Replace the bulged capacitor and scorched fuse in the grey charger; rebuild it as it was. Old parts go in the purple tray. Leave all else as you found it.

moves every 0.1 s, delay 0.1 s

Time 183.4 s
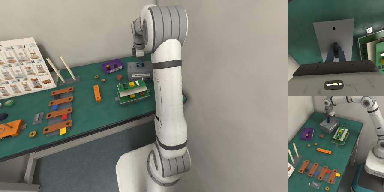C551 R495621412500600500508500400013e514532326

R500479499
R499463497
R498452494501499500500
R497449486501497500500
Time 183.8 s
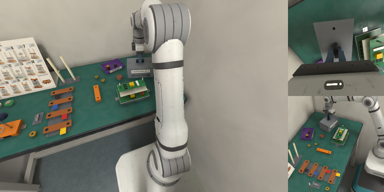C551 R495610411500600500508500400013e514531324

R496452475500496500500
R493462464500495500500
R491472455500493500500
R489482450500492500500
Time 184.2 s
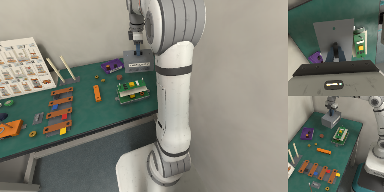C551 R493592399500600501515501401013e515525312

R489488448499491500500
R489494447499491500500
R489497448500492500500
R491500456500493500500
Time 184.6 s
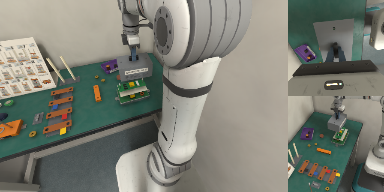C551 R488588377500600501527500404013e518519292

R494501468499495500500
R497501483499497500500
hold
R499500500
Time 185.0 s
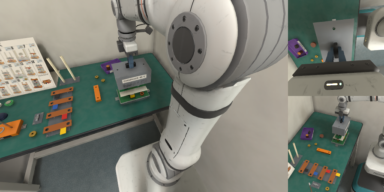C551 R486588365500600500534500406013e522517281

hold
hold
hold
R499508501
R497517502
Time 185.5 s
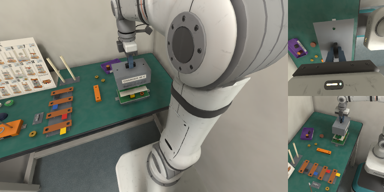C551 R485588365500600500534500406013e522517281

R497524502
R498527501
R499532500
R499535500
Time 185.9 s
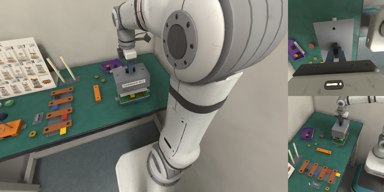C551 R484598366500600500534500406013e520517284

R500528500
R500518500
R500512500
R500510500
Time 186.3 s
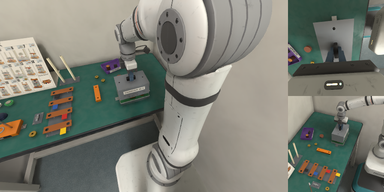C551 R484610366500600500533500406013e519518287

R500509500
R500509500
hold
hold
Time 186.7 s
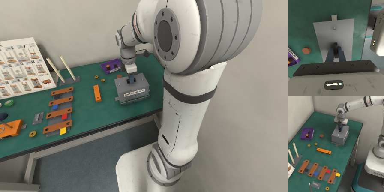C551 R484614366500600500533500406013e518518289

R500502498
R500501497
R501501498
R502501500
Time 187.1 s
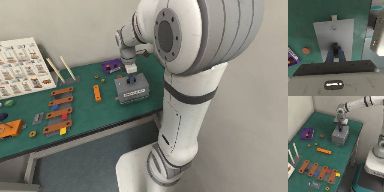C551 R484614366500600501533500406013e518518288

R502501502
R501501503
R498499502
R497498500
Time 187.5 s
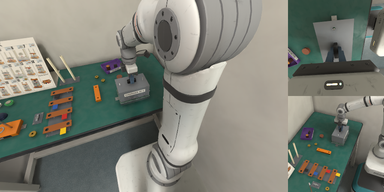C551 R484615366500600500533500406013e518518289

R498499499
R500500499
R500501499
R500501499
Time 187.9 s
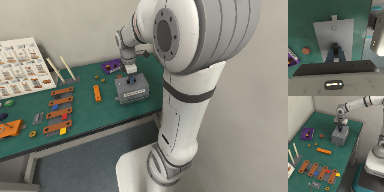C551 R484615366500600500533500406013e518518289

hold
hold
R500501500500500501514
R500500500
R500499500
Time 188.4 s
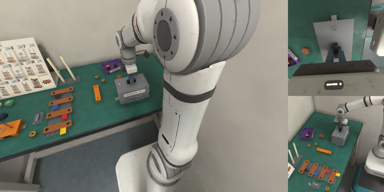C551 R484615366500600500533500406013e518518289

R500495500
R500484500
R498475501500499500508
R487475507500494500500
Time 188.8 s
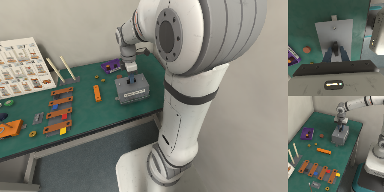C551 R484610366500600500534500406032e519518288

R473483515500488500500
R462498522500483500500
R458510525500480500500
R456517526500479500500
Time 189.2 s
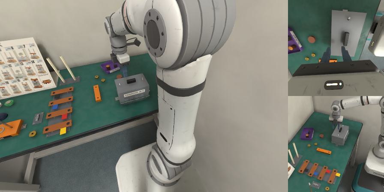C551 R472606373500600500551500414035e515519293

R456519525500480500500
R456520525501480500500
R457522525501480501500
R458525524500481501500
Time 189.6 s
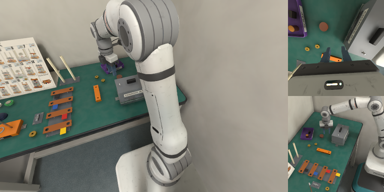C551 R453614384501600500575500434035e503526308

R460526523500481500500
R461528522500482500500
R465530521501484501500
R476530515501489501500
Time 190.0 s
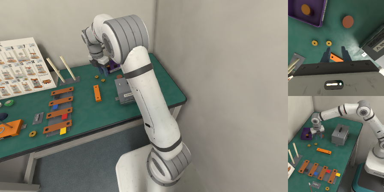C551 R436625394501600499590499456035e490537322

R488526507500494500500
R496515502
hold
R501500500501500501500
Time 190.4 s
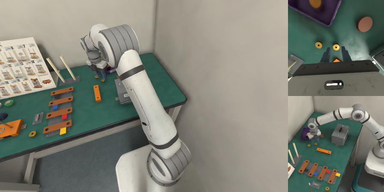C551 R431635397501600500593499464035e483544328

hold
R500500500
R500501500
R500506499
R500512499
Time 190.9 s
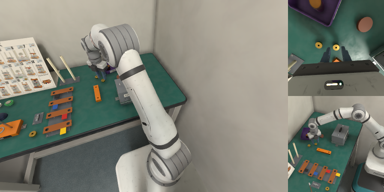C551 R431635397500600500593500464035e484543328

R500515499
R500514500
R500508500
hold
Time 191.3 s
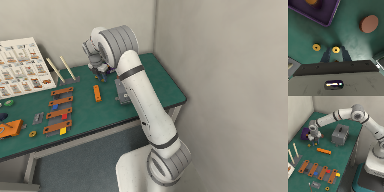C551 R431640397500600500593500464035e483545329

hold
R500500500500500500465
hold
hold
hold
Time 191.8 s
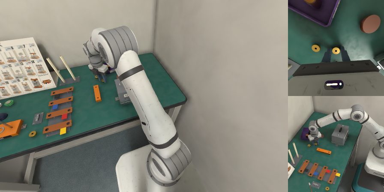C551 R431641397500600500593500464026e483545329

hold
hold
R500491499
R503481499
R513472495500498500500
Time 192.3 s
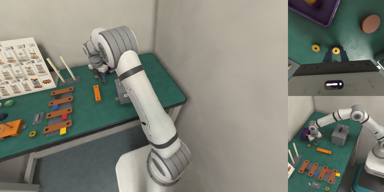C551 R431640397500600500593500464025e483545329

R524468491500496500500
R534468487499494500500
R539471486499493499500
R542474485500493499500
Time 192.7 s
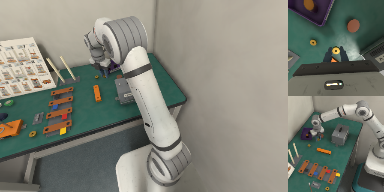C551 R440627393500600500595500469025e491537322

R543475484500493500500
R543475484500493500500
R543477484500493499500
R544479484499492499500
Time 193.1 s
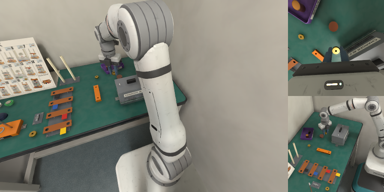C551 R458617387499600500598501479025e503527311

R545481484499492499500
R546483484500493500500
R546484483500493500500
R547485483500492499500
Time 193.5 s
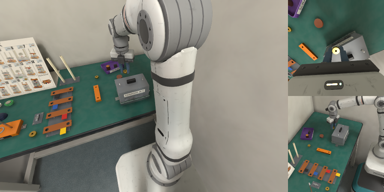C551 R477609380500600500600500490025e514521299

R545487484500492499500
R537490486500494499500
R527493490500496499500
R514496495
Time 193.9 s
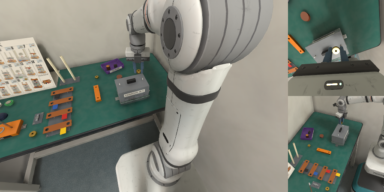C551 R496603373500600500600500501025e521518287

R505499498499499500500
hold
hold
R500508501
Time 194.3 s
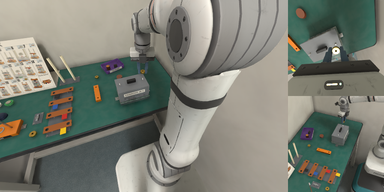C551 R500602371500600500600500503025e522518285

R500516501
R500520501
R500518500501500500500
R500514500
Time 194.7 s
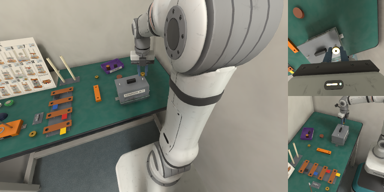C551 R500608372500600499600500503025e521518287

R500510500
R500508500
R500508500
R500505500
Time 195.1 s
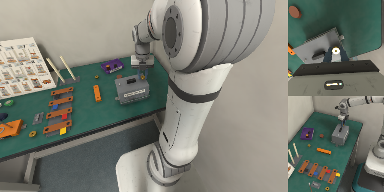C551 R500613372500600500600500503025e521518289

hold
hold
R500502500500525500500
R500502500500550500500
